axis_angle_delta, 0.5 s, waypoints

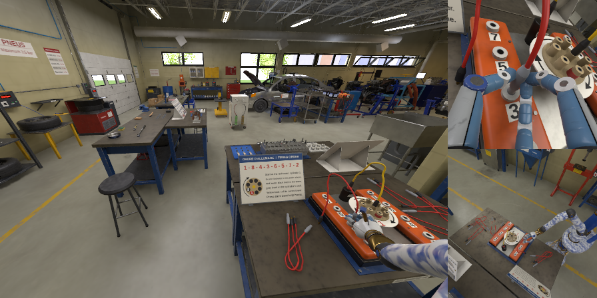R 645 -311 140, 91 -14 -38, -19 -98 -9, 9, tips 0 -18 148, 8 8 144, -3 8 143. Base. Camera 28 174 752, 86 22 -46, 25 -97 0

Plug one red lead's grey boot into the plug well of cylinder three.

position: 0.0 0.0 -0.9; rotation: -0.54 0.84 0.00 0.8; gripper: 1.1; thumb: 0.0 2.8 -1.7; index: -1.9 -1.9 -1.8; middle: 1.4 -2.0 -1.5
base: 0.0 0.0 0.0
